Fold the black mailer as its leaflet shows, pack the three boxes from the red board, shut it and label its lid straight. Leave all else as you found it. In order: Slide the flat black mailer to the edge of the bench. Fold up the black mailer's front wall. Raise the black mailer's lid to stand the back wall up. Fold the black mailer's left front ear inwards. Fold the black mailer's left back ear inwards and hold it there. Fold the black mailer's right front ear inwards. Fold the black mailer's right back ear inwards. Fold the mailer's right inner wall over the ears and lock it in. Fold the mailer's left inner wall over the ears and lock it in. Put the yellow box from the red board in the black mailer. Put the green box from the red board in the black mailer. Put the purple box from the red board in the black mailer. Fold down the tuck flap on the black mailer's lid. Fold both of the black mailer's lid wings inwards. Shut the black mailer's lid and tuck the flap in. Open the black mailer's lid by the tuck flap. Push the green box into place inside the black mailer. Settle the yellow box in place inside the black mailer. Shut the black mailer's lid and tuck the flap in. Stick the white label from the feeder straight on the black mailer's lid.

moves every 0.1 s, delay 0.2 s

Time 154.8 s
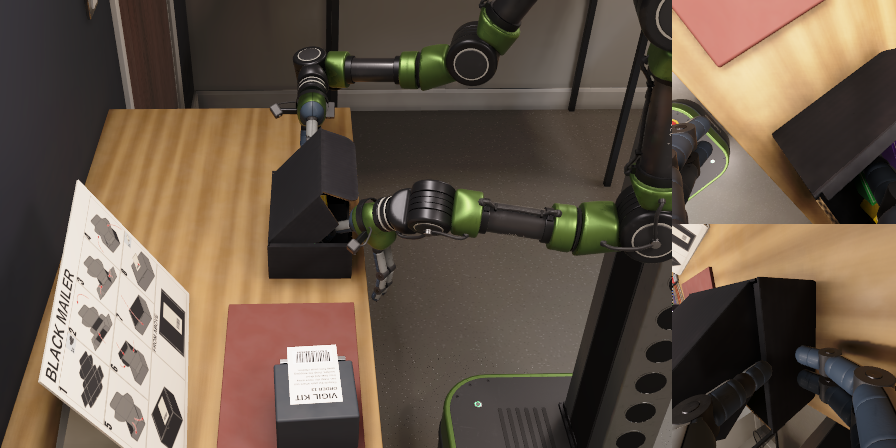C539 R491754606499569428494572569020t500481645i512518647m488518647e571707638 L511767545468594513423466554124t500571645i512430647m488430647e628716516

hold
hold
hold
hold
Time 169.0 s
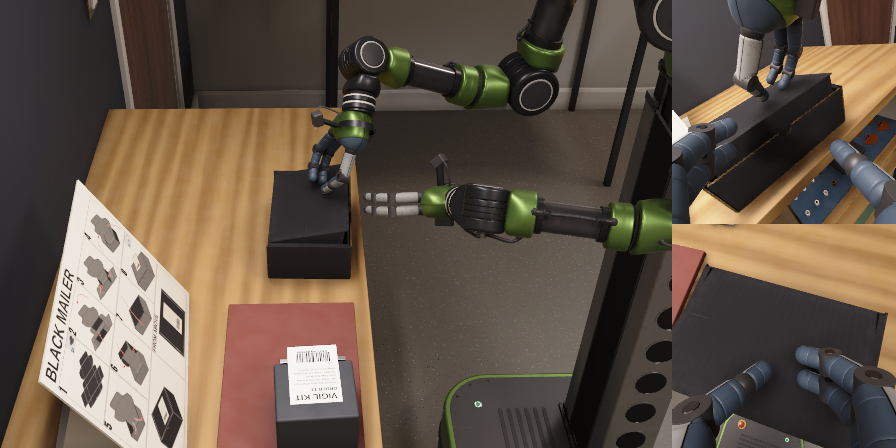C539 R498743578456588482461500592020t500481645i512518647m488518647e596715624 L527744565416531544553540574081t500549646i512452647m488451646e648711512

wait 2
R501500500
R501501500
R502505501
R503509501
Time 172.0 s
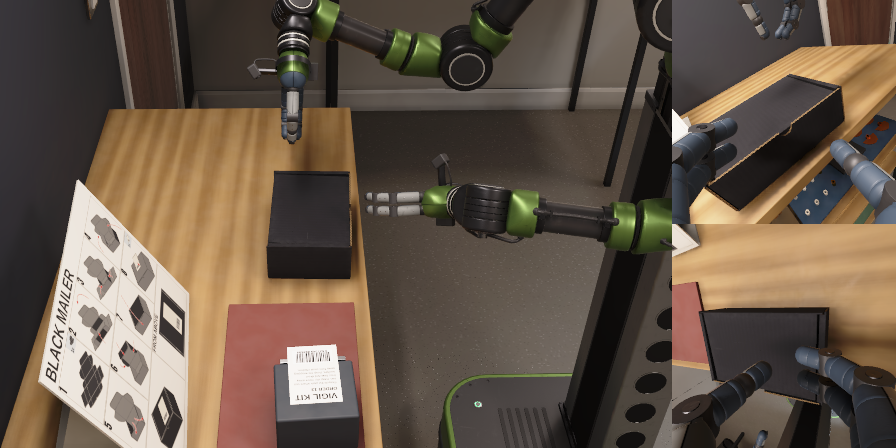C539 R482728595498594465494535594020t500481645i512518647m488518647e566705629 L527743565416531544553540574080t500549646i512452647m488452646e649711512

hold
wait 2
L492492482491496488500t500497500i500503500m500505501
L484484462481491477500t500489500i500511500m500513501
L476479443472484468500m500513500
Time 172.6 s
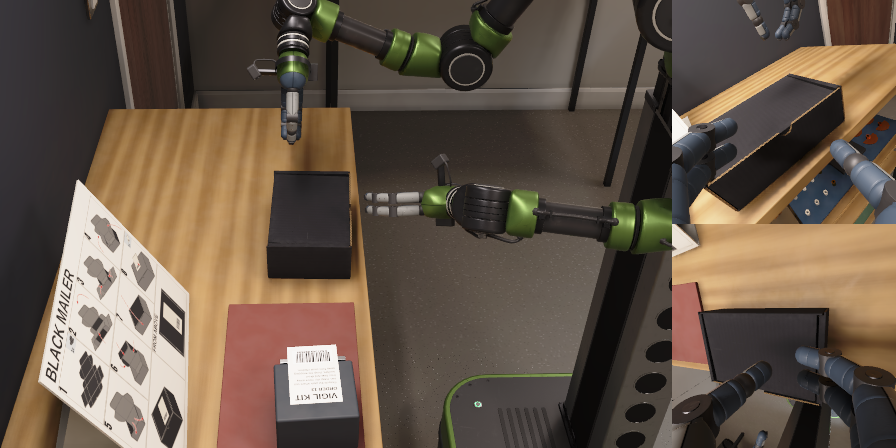C539 R482728595498594465494535594020t500481645i512518647m488518647e566705629 L527744565416531544553540574080t500549646i512452647m488452646e649711512

L474481434467479465500t500489500i500511500m500512500
L473484431465473466500t500488500i500512500m500512500
L473487431463469469500t500488500i500512500m500512500
L473490432463466473500t500487500i500513500m500512500
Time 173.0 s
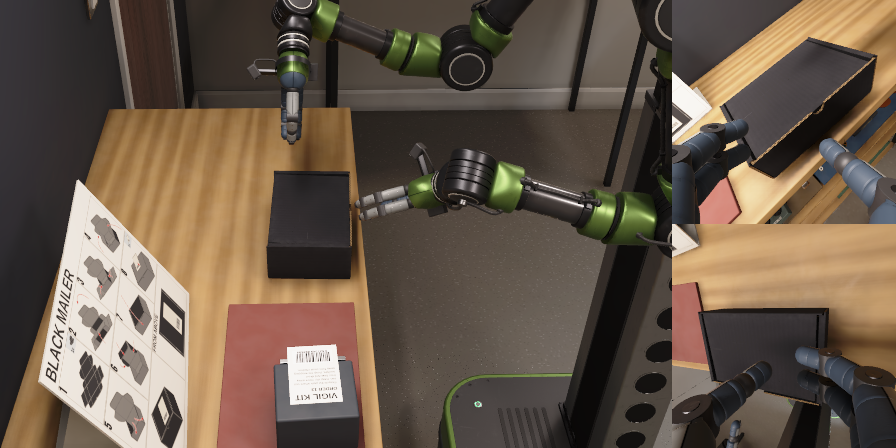C539 R482728595498594465494535594020t500481645i512518647m488518647e566705629 L521740553423559525557543570058t500538646i512463647m488465647e638714515

L474493434462464477500t500494499i500505499m500501499
L474497436461463482500t500491497i500507498m500506498
L474501439460462486500t500495500i500504500m500504500
L475505440460462491500i500504501m500503501
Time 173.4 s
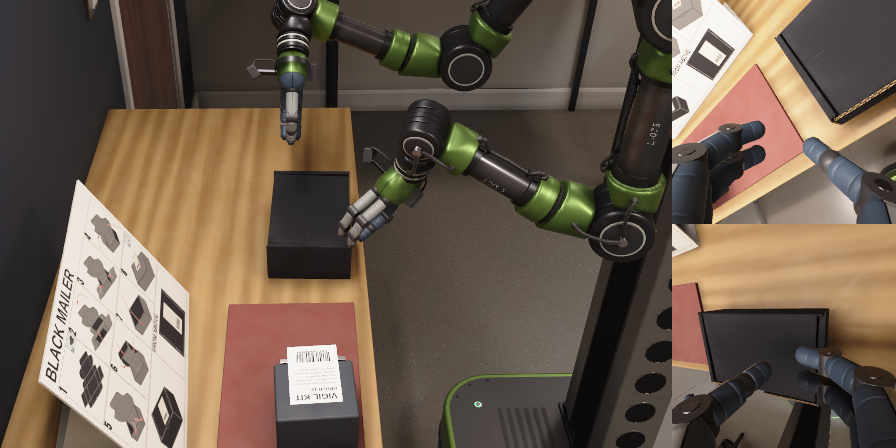C539 R482728595498594465494535594020t500481645i512518647m488518647e566705629 L512738531444579476548555568031t500524646i512476647m488477647e614717518

L475510442459462496500t500501501i500500501m500500501
L476517443458463500500t500490496i500509497m500508498
L476523445458464504500t500499500i500502500m500502500
L478526449460468508500
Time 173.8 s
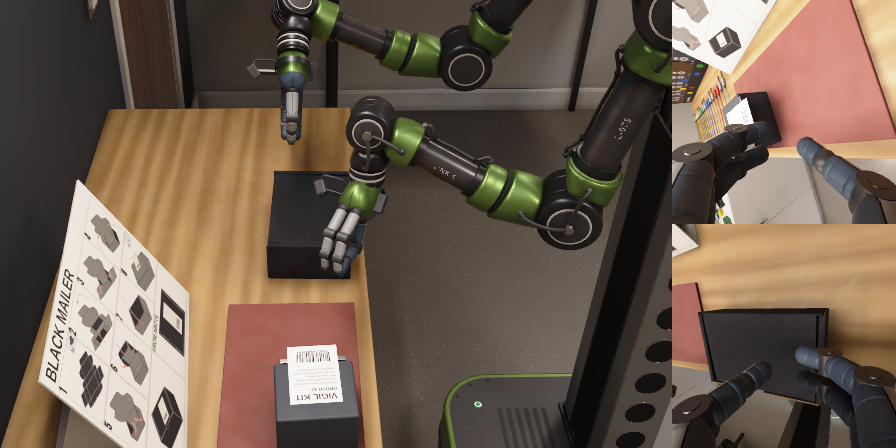C539 R482728595498594465494535594020t500481645i512518647m488518647e566705629 L504739512471564429530577557023t500520646i512480647m488480647e595714523

L480528453462472511500i500498501
L485524463469479511500
L491516476480487508500t500501500
hold
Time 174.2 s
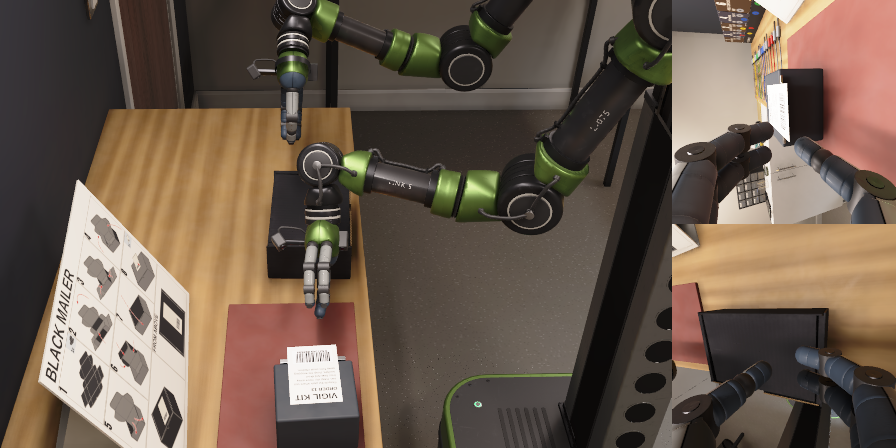C539 R482728595497594465494535594020t500481645i512518647m488518647e566705629 L496747494502523403506597523019t500518646i512482647m488482647e576707526

hold
hold
hold
hold
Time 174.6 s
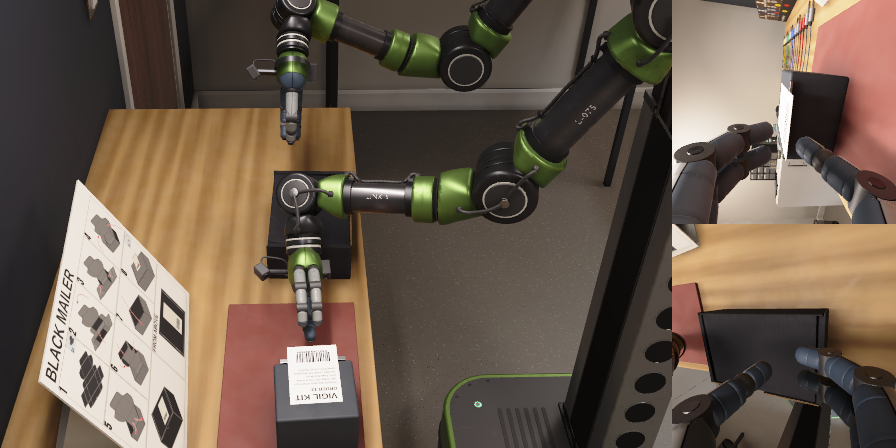C539 R482728595498594465494535594020t500481645i512518647m488518647e566705629 L494749490510511401499599511020t500519646i512482647m488482647e572705527

hold
L501502491
L502504483
R501499500500501500500 L504504475
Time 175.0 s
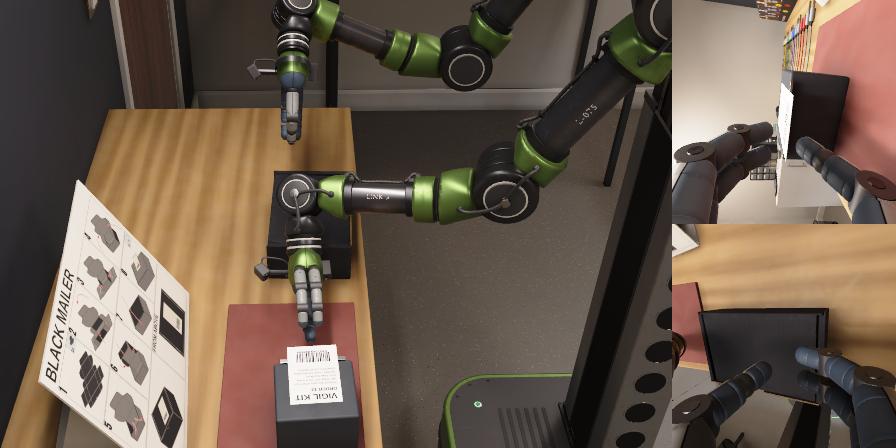C539 R482728595498594465494535594020t500481645i512518647m488518647e566705629 L494749490509511401499599510020t500519646i512482647m488482647e572705527

L504503474
L504502477
L504501483t500496500i500504500m500504500
L503500490t500495500i500505500m500505500
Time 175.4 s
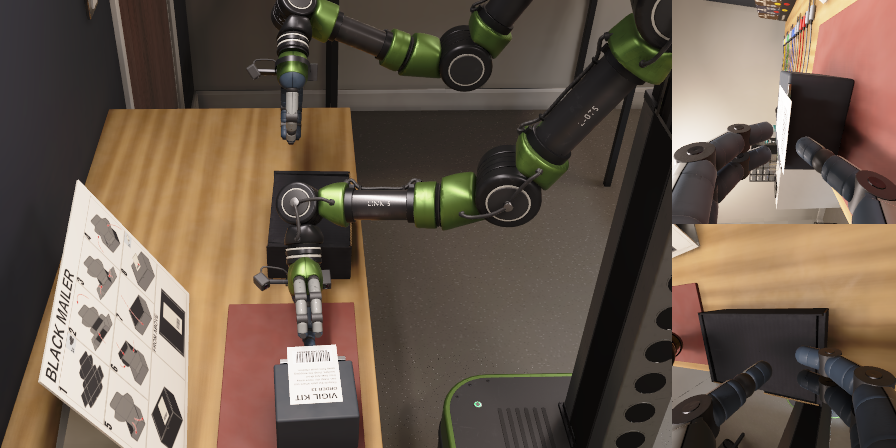C539 R482728595497594465495535594020t500481645i512518647m488518647e566705629 L494751483509511401499599511020t500519646i512482647m488482647e573706524

R502500501500501500500 L502498495t500495500i500505500m500505500
Lt500495500i500505500m500505500
L501497500t500495500i500505500m500505500
Lt500495500i500505500m500505500
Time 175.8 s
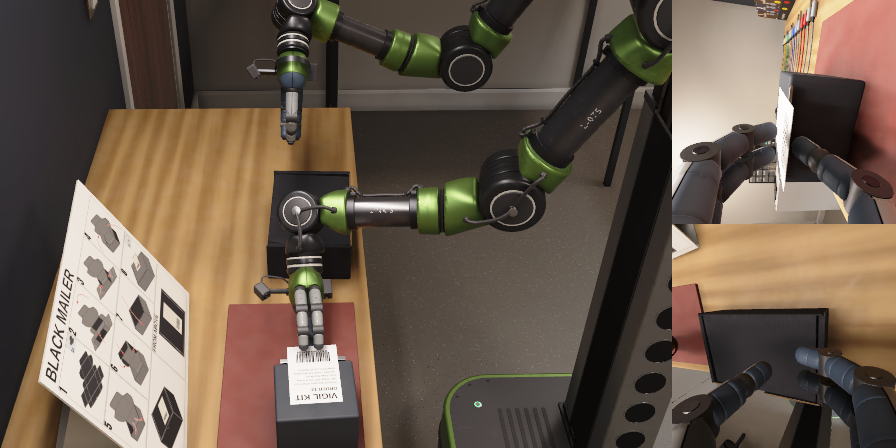C539 R482728595497594465495535594020t500481645i512518647m488518647e566705629 L495751479509511401499599511010t500514646i512487647m488487647e573706523

L501500500t500495500i500505500m500505500
R501499500500501500500 L501502500t500495500i500505500m500505500
L501503500t500497499i500503499m500503499
Lt500492496i500507497m500506497
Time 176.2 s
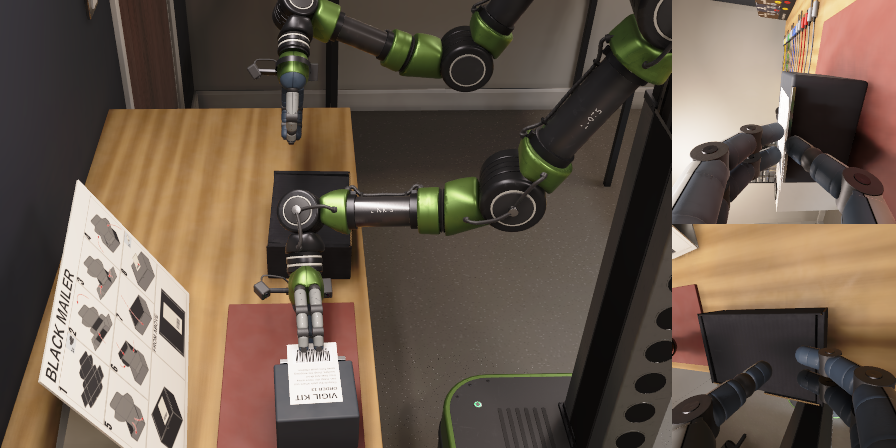C539 R482728596497594465496535594020t500481645i512518647m488518647e567705629 L495751479509511401499599511000t500509646i512492647m488492647e573707523

R502499500 Lt500486492i500511494m500511494
L501498500t500485491i500512494m500512494
R502499500500501500500 L501495500t500485492i500513494
L501489501m500512495
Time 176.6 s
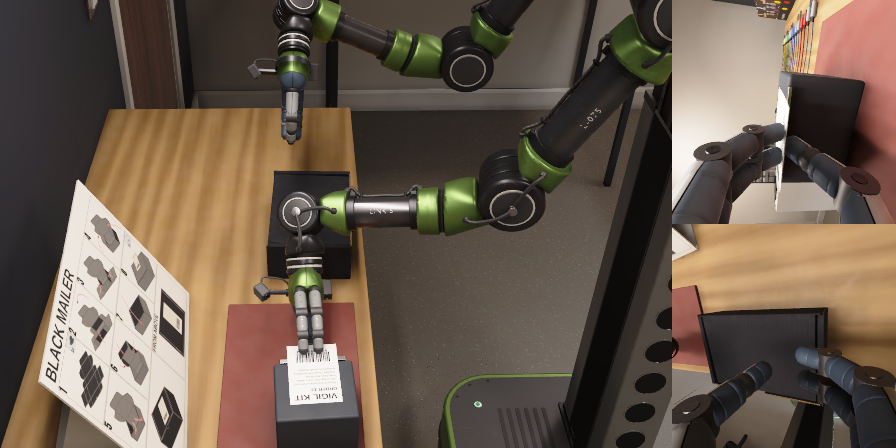C539 R482728596497594465496535594020t500481645i512518647m488518647e567705629 L495751479509510401499599510000t500507645i512493647m488493646e573706523

L502481501
R501499501 L501466501
L501455505500502500500
L503460525502511499500
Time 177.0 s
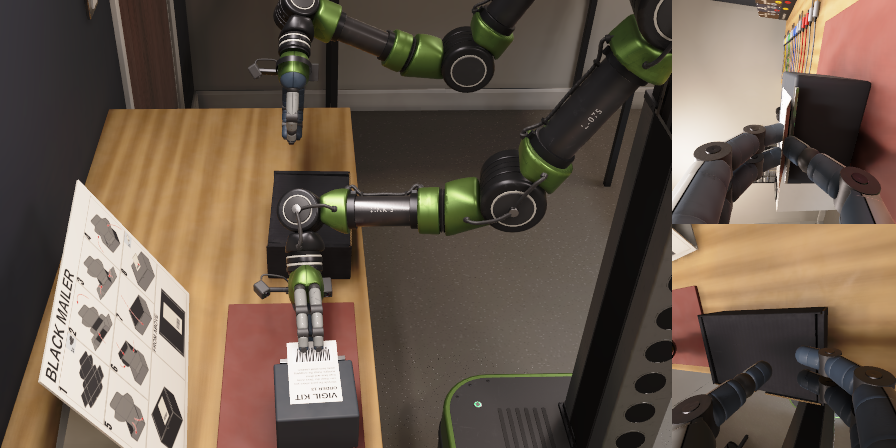C539 R482728596497594465497535594020t500481645i512518647m488518647e567705629 L495749479509511401499599511000t500506644i512494646m488494646e574707523

L506474547504522498500
L508488566505532498500
R502499500 L508494575505537498500
L508496578504539498500
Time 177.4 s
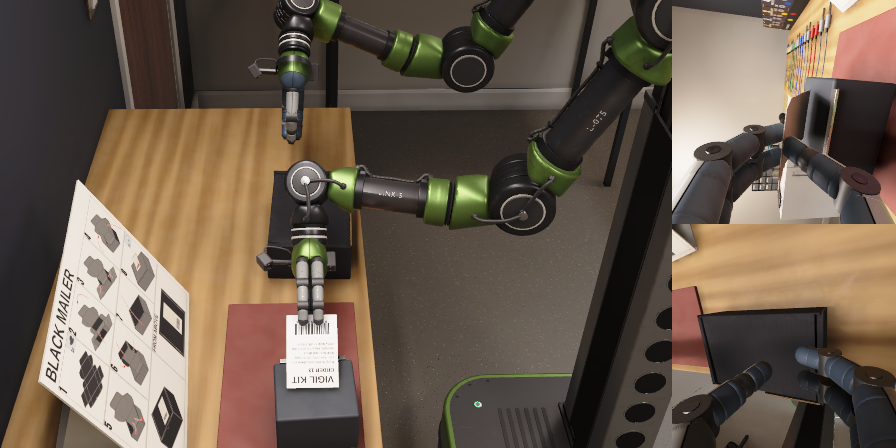C539 R482728596497594465497535594020t500481645i512518647m488518647e567705630 L495738485501513401501599513000t500506644i512494646m488494646e580709524

L507497579504540498500
L507498579503540499500
L507499578503540499500
L507499578502540500500
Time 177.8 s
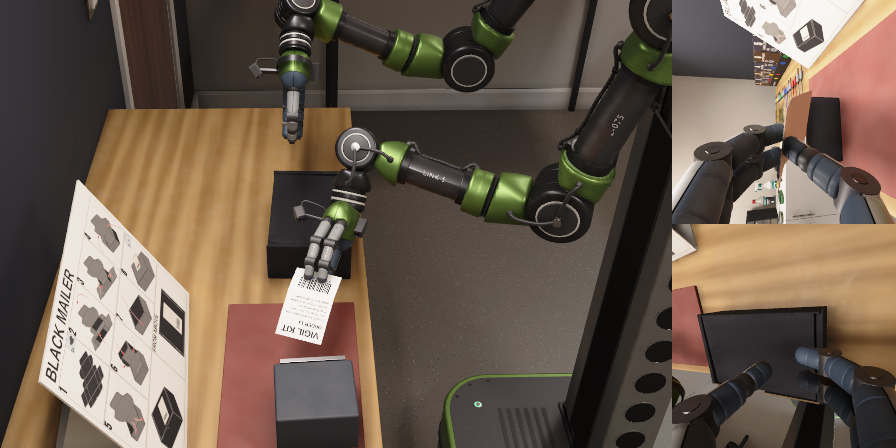C539 R483728596497594465497535594020t500481645i512518647m488518647e567705630 L497737508463518409509598516000t500506644i512494646m488494646e596714525

L506499578501540501500
L506499578501540501500
L506499578500540502500
L505499577500540503500
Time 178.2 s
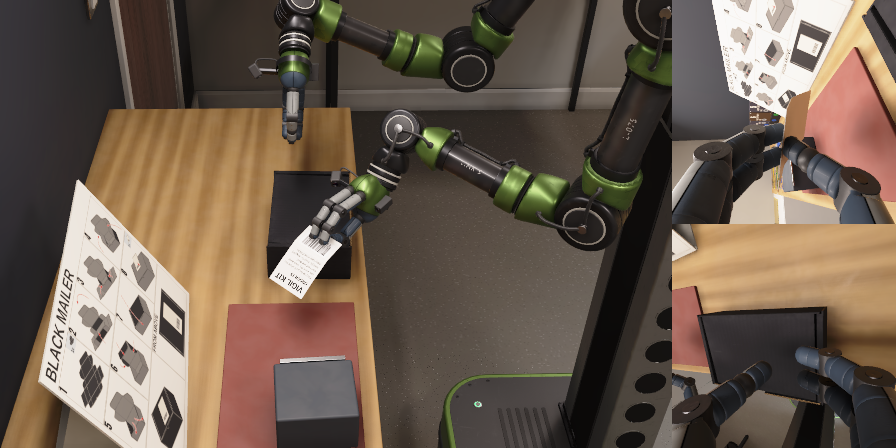C539 R482728596497594465497535594020t500481645i512518647m488518647e567705630 L498737532430521432516598513000t500506644i512494646m488494646e608716523

L505500577499540504500
L504500577499540505500
L504500574499538505500
L503499555500528504500
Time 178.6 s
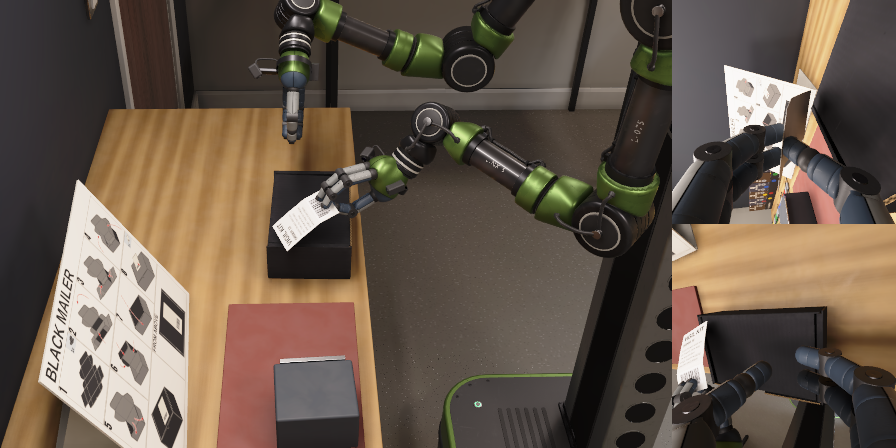C539 R483728596497594465497535594020t500481645i512518647m488518647e567705630 L500736556408519466518598506000t500506644i512494646m488494646e615717519

L503499533500517503500
hold
L501500504
Lt500487494m500512494
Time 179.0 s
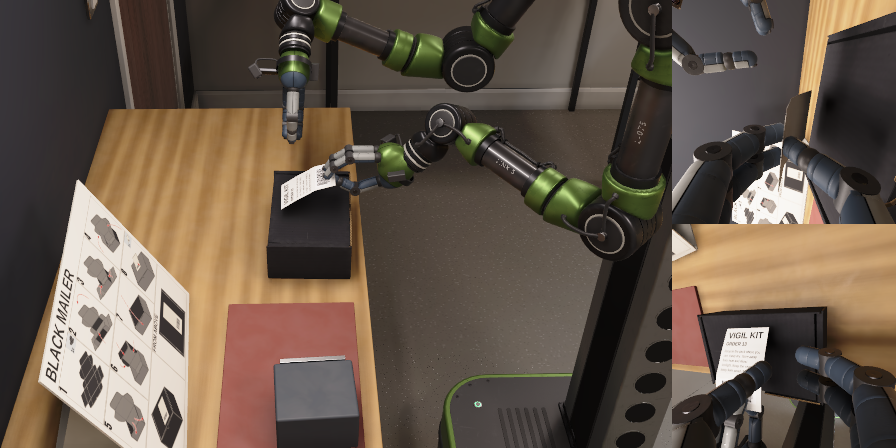C539 R483728596497594465497535594020t500481645i512518647m488518647e567705630 L502736576401514497514599500000t500506644i512494646m488494646e617717518

hold
hold
hold
hold
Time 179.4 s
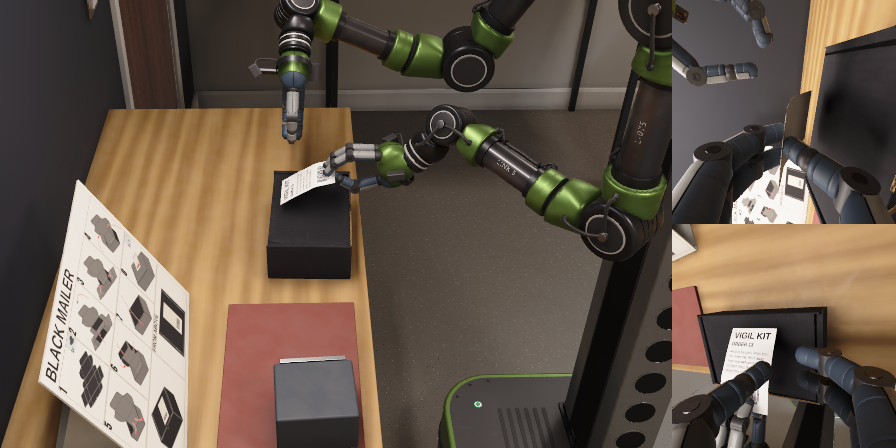C539 R482728596497594465497535594020t500481645i512518647m488518647e567705630 L502736577401514499514599500000t500506644i512494646m488494646e617717517

R502499499
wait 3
R503502486500501500500 L499507500499500498500
R505505472 L499514501499501496500
R507508459 L500519501499501490500
R508511454 L504518500500501484500
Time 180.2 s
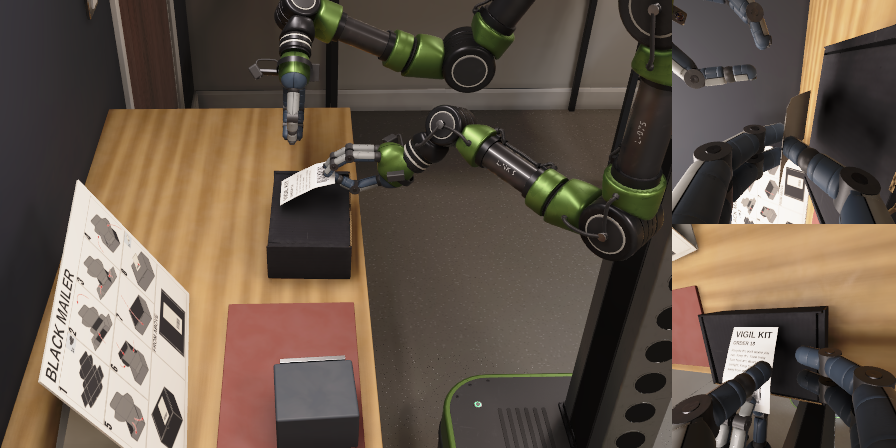C539 R483728594497594465498535594020t500481645i512518647m488518647e567706629 L501737577401514499514599500000t500506644i512494646m488494646e617717517

R509515454 L505516500500500478500
R510522459 L505514500501500474500
R511531470500501500500 L503513500501500471500
R510538481 L501511501501500472500
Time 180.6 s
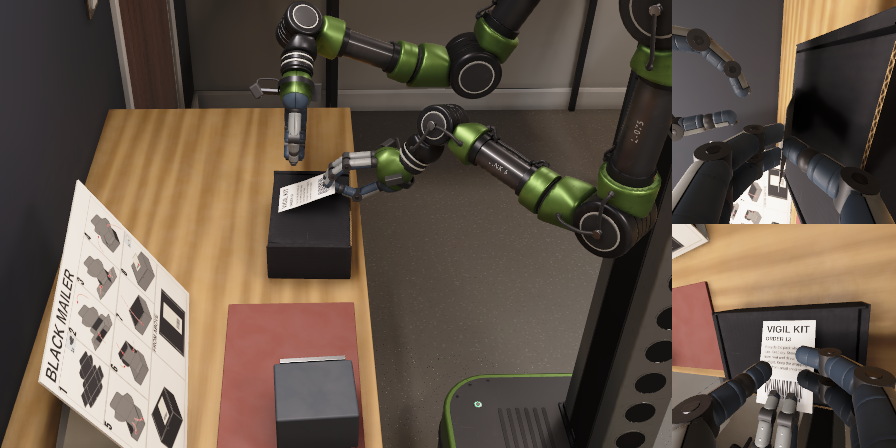C539 R484732581497594465498534594020t500481645i512518647m488518647e569706625 L502743577405530500530595498000t500506644i512494646m488494646e615717519

R508539491 L501508501501500479500
R505537497 L501504500500500487500
R503530499
R502523500 Lt500490496i500509496m500509496
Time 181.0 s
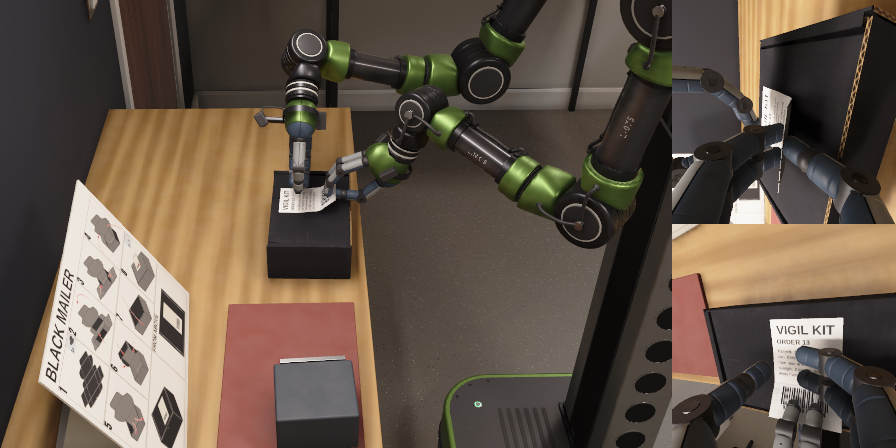C539 R486743575497594466499534594020t500481645i512518647m488518647e573708623 L502747577416554500554584498000t500506644i512494646m488494646e608716525

R502517500 L503499500t500497499i500503499m500503499
R502514500 L504498500t500501500i500499500m500499500
L505498500t500502500i500498500m500498500
Ri500503502m500506503 L506498500t500503499i500496500m500496500
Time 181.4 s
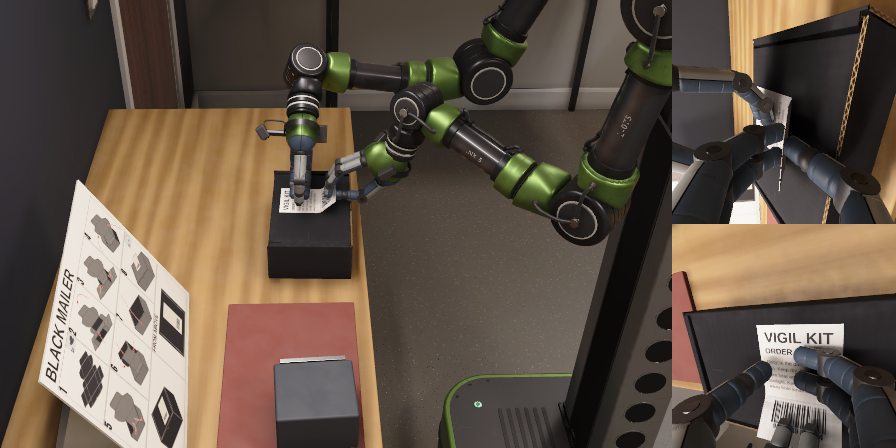C539 R487749575496594465499535594017t500481645i512516645m488514645e574709623 L503748577418557500557582498000t500507645i512494647m488494646e606716526

Ri500505503m500508504 L506498500t500502499i500495500m500495500
Ri500507504m500510505 L507498500t500501498
Ri500508505m500512506 L509498500
Ri500509505m500513506 L510499500t500499498
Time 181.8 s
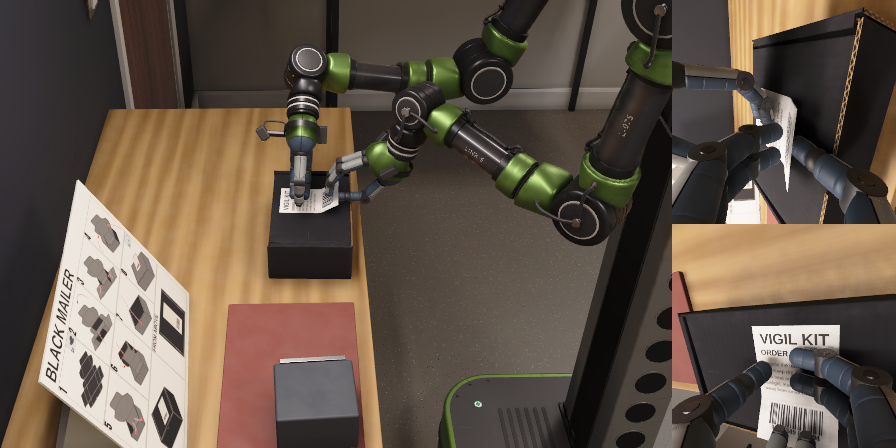C539 R486749576496594466499534594014t500481645i512513644m488512643e574708623 L503748577418557499557582498006t500513646i512490646m488490646e606716525

Ri500511505m500514506 L511499500t500498498
Ri500512505m500516506 L512499500
Ri500513506m500517507 L513499500t500498498
Ri500514506m500519507 L513499500t500497498
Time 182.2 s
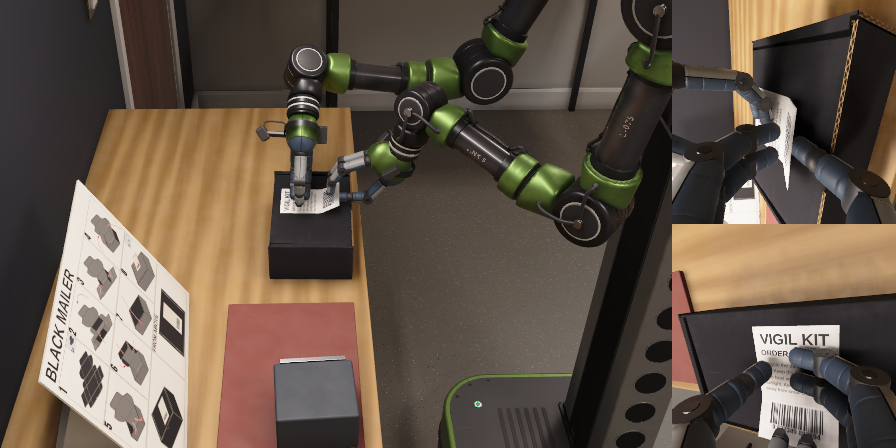C539 R487749575496594466499534594014t500481645i512513644m488512644e574709623 L504747577418557499557582498008t500513645i512488646m488489646e607716525

Ri500516506m500520507 L514499501t500497497
Ri500516506m500521507 L515499501
Ri500517506m500522507 L517499501t500497497
Ri500518505m500523506 L519498501
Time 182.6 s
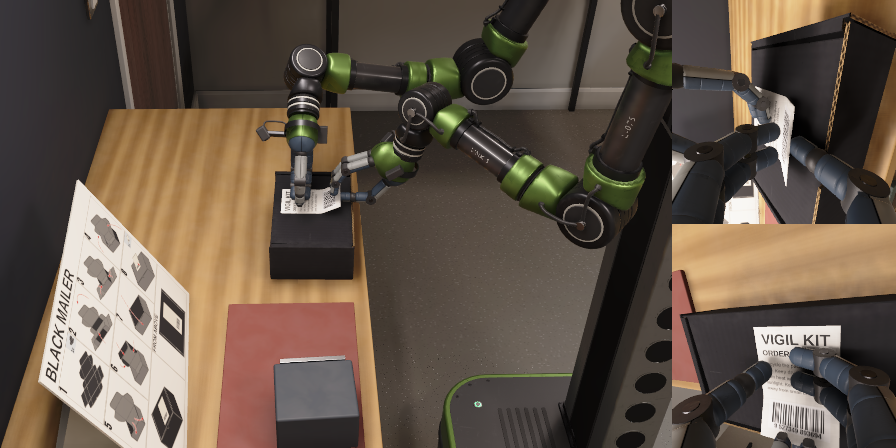C539 R487749575497594465499534594015t500481645i512513645m488513645e574709623 L506748577417556499556583498008t500513645i512488646m488489646e608716524

Ri500519505m500524506 L522498501t500497497
Ri500520505m500525506 L521497500t500500501i500499500m500499500
Ri500520505m500525506 L520500500t500503502
Ri500520505m500526506 L520501500t500503502
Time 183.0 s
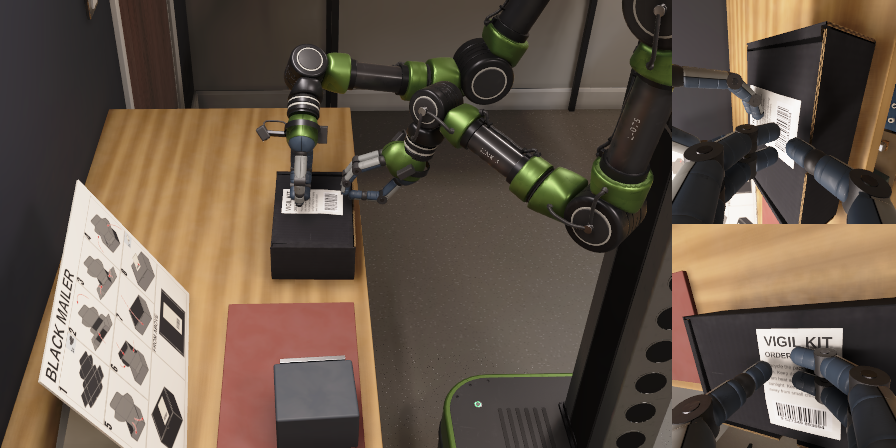C539 R487748574496594465499535594016t500481645i512515646m488514645e574708623 L512747577418557500557582498005t500510642i512488646m488488646e611717522

Ri500521505m500526506 L516501501t500502501
Rm500527506
Ri500522505m500528506 L504500500t500501501
Rm500528506
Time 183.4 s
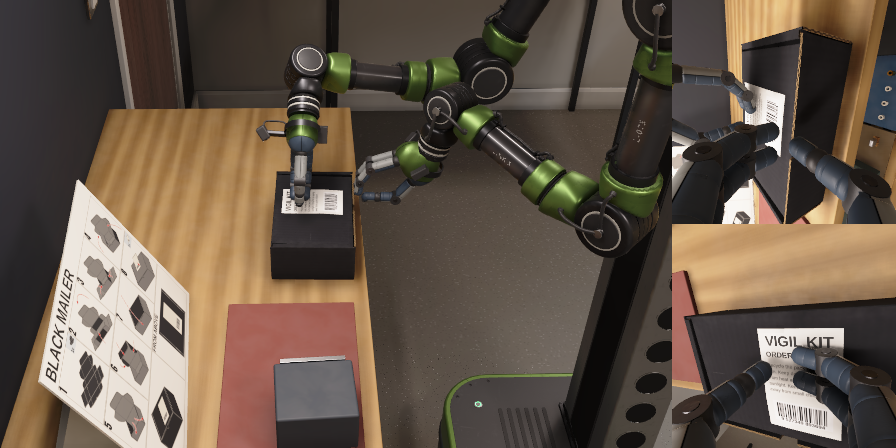C539 R487748574496594465499535594017t500481645i512515646m488515645e573708623 L518747577418557500557582498009t500513645i512487646m488488646e615717519

Ri500522504m500529506
Ri500523504
Rm500530505
Ri500523504
Rm500531505
Ri500523504 L498501501
Rm500531505
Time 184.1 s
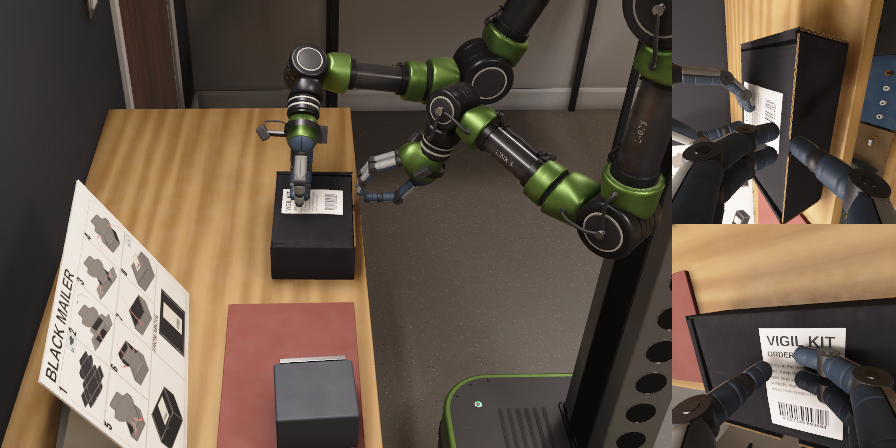C539 R487748574496594465499535594019t500481645i512518646m488517646e573708623 L518747577418557500557582498010t500514646i512487646m488488646e615717519

hold
Rm500531505
hold
Ri500523504m500532505
hold
R501508503 L506498498t500508500i500491500m500491500
R501496503 L520493494t500517500i500483500m500483500
R510486503m500532505 L529488484500502500500t500523500i500476500m500476500
R525480502500499500500 L529483471500505500500t500523500i500477500m500477500
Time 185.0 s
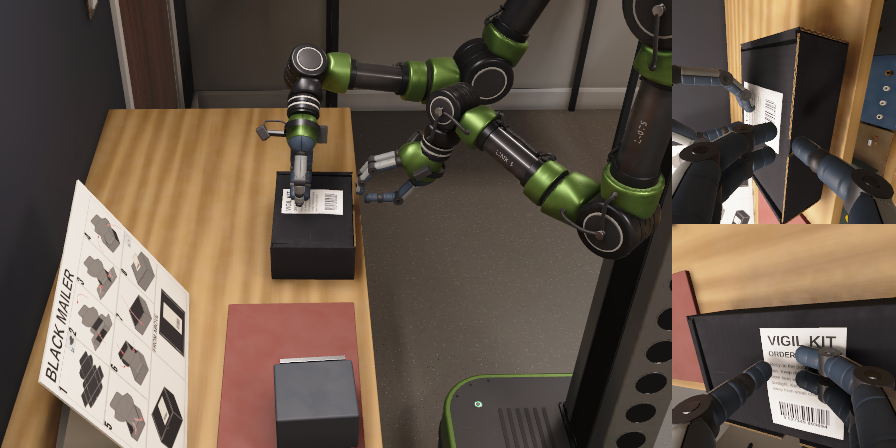C539 R487748574496594465499535594020t500481645i512519647m488517646e573708623 L519747576418557500557582498018t500518646i512483646m488483646e615717519

R539484502500498500500i500511501 L524480459500507500500
R546493501i500491499m500510500 L519478451501508500500
R541504501i500482497m500483498 L516477448501509500500
R528513500i500482497m500474496 L513477446501509500500
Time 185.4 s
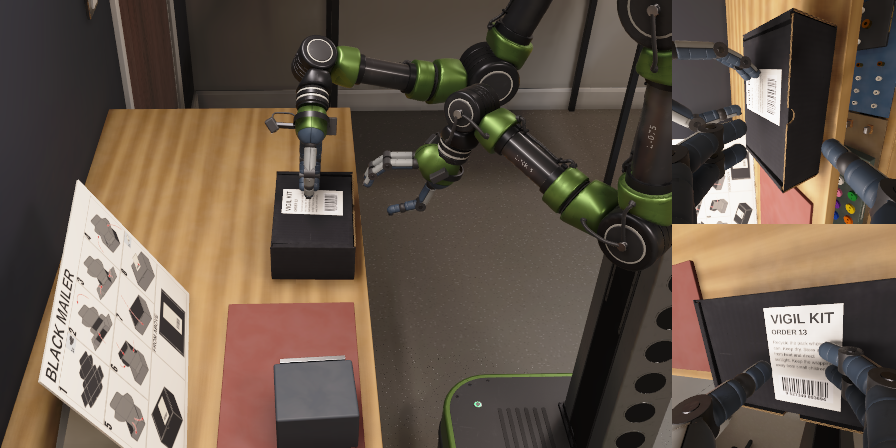C539 R493743574497594465498534594044t500481645i512538650m488546651e578710623 L526742568418557504557582495067t500543646i512459647m488459646e623717511

R515517500i500489497m500477496 L510478446500509500500
R505517500m500487497 L508478446500508500500
R502514501 L508478447500508500500
R501509501i500499500 L508478447500508500500
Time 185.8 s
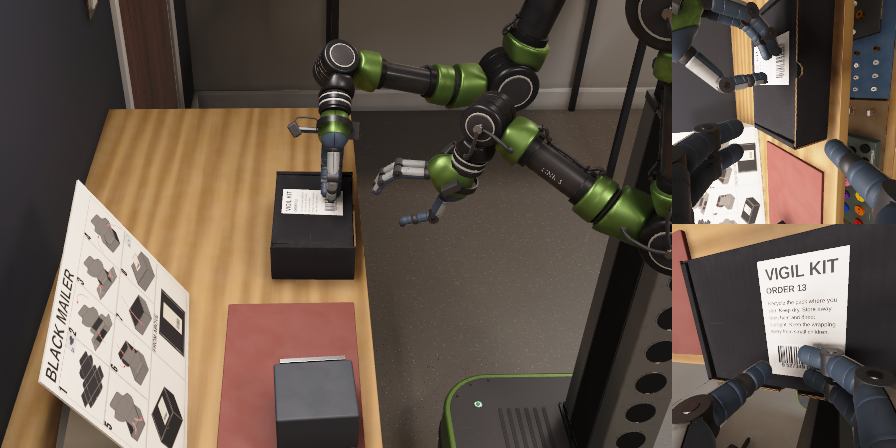C539 R502747574497594465497534594022t500481645i512520647m488522648e587713624 L529735552419557512557582491070t500544646i512457647m488458646e635714507

R502497501 L509482455500507500500
R502483500 L506488470
R502466502500500502500t500491500i500511500m500511500
R502449508500500506500t500485500i500516500m500516500
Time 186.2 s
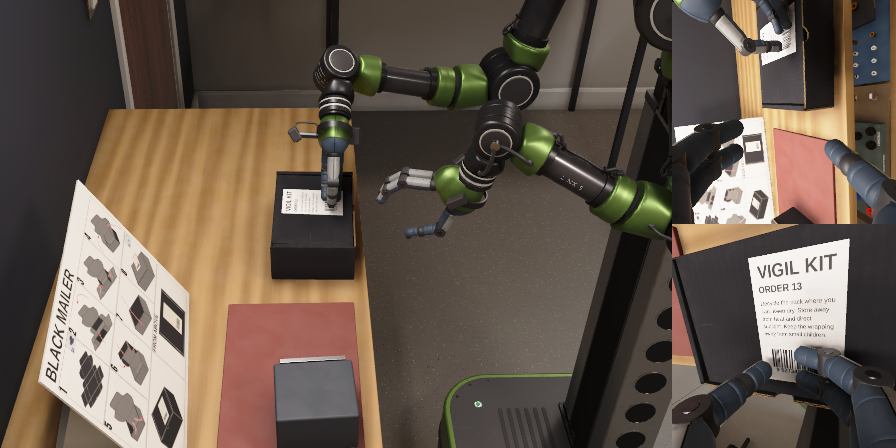C539 R502749574497594465498534594019t500481645i512518646m488517646e587713624 L531729536421558519556582487070t500544646i512457647m488458646e644712512

R506444520500500510500i500513500 L501499499
R514449534499500512500
R521459547499500513500m500503500
R527471557499500513500
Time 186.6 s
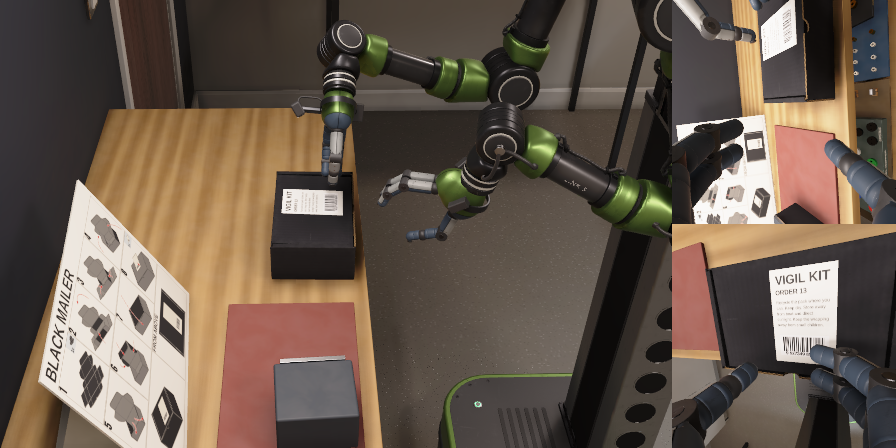C539 R503733578490593466495534594048t500467645i512532647m488532647e589714625 L531729534421558520556582486070t500544646i512457647m488458646e645712514

R530479562499500513500
R531485564500500513500
R532488564500500513500
R532490564500500513500
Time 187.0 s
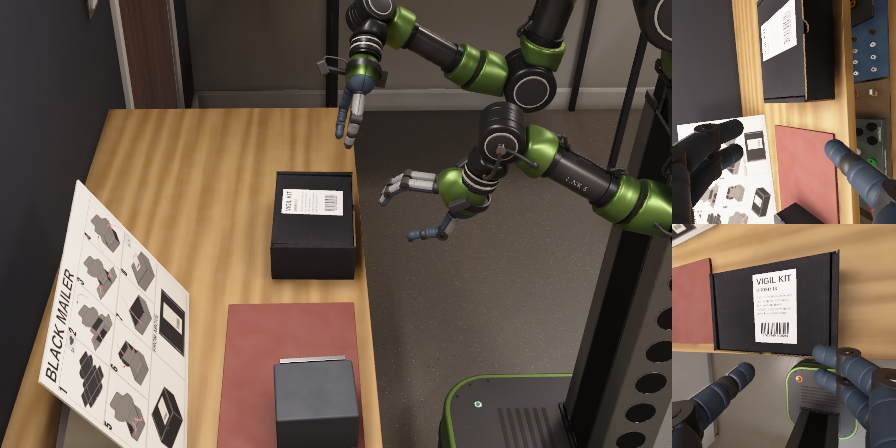C539 R510725593478591465491534594049t500466645i512533647m488533647e597716628 L531728534421558520556582486070t500544646i512457647m488458646e646712514

R527492554500500511500
R519495536
hold
hold
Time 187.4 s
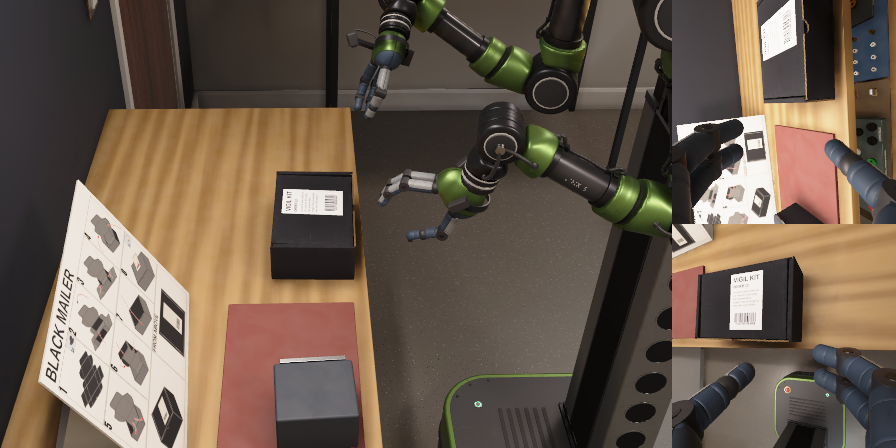C539 R519722611466587465487533594049t500466645i512533647m488533647e610717629 L531728534421558520556582486070t500544646i512457647m488458646e645712514

L501500499500501500500
hold
L501499500
hold
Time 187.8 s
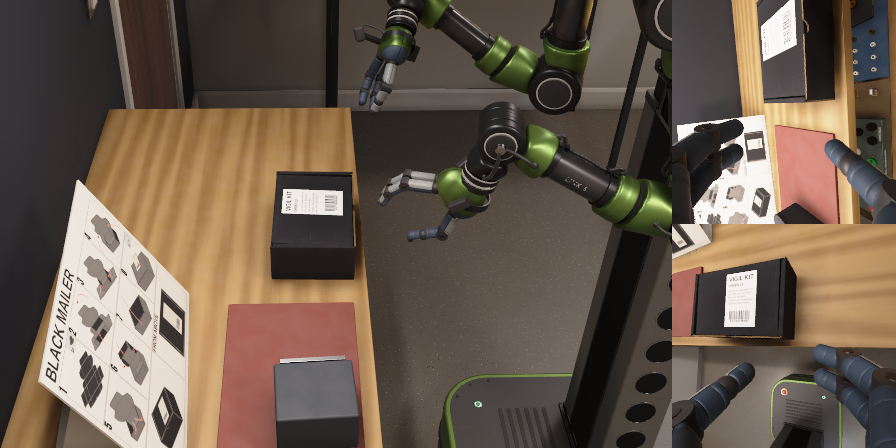C539 R521722614465587465486532594049t500466645i512533647m488533647e612717628 L531729534421558520556582486070t500544646i512457647m488458646e645712514

hold
hold
hold
hold
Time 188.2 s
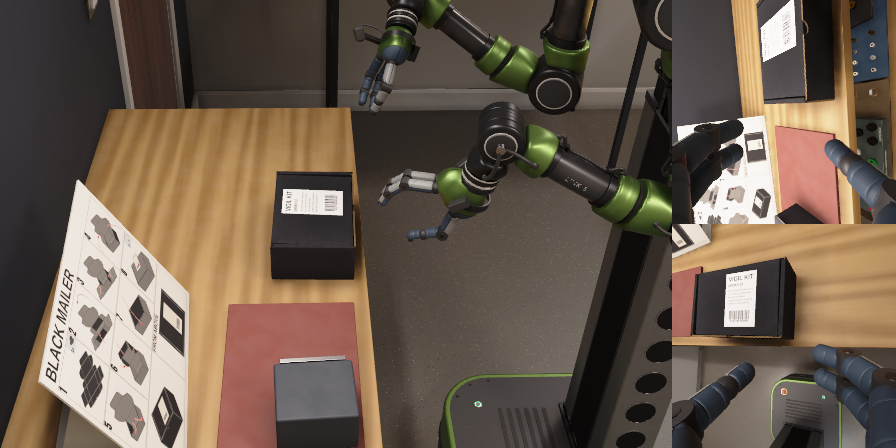C539 R521722614465587465486532594049t500466645i512533647m488533647e612717628 L531728534421558521556582485070t500544646i512457647m488458646e645712514

hold
hold
hold
hold
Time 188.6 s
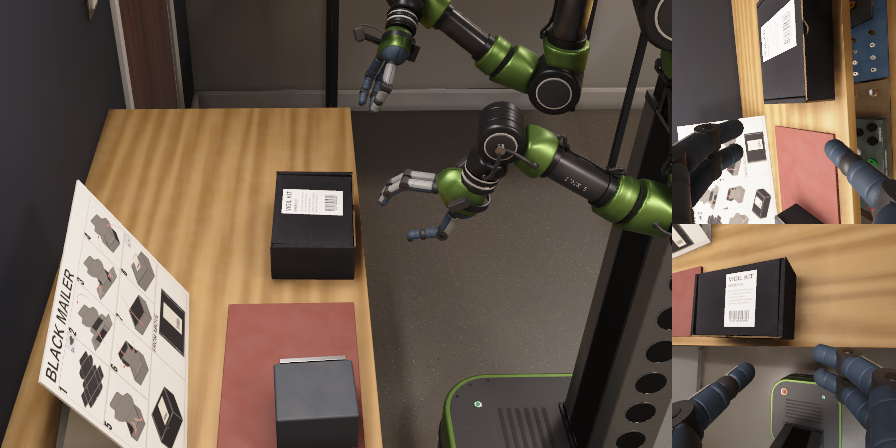C539 R521722614465587465486532594049t500466645i512533647m488533647e612717628 L531728534421558521556582485070t500544646i512457647m488458646e645712514

done
